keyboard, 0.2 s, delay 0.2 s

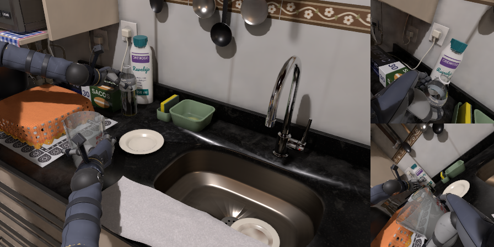R -278 550 809, -68 21 70, 71 0 70, 96, tips 15 -20 119, 21 113 120, 4 112 122, -12 110 120, -28 108 100. L -203 504 1136, 80 55 26, 31 0 -95, 63, tips 15 -8 124, 21 -87 125, 4 -84 125, -12 -84 121, -28 -85 109. Camera 635, 1 51 86, 100 -3 0

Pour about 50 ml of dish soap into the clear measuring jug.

R> thumb 0 4 2 index 0 -3 2 middle 0 -3 1 ring 0 -3 0 little 0 1 0 L> x5 index 0 3 0 middle 0 -1 0 ring 0 3 0 little 0 3 0
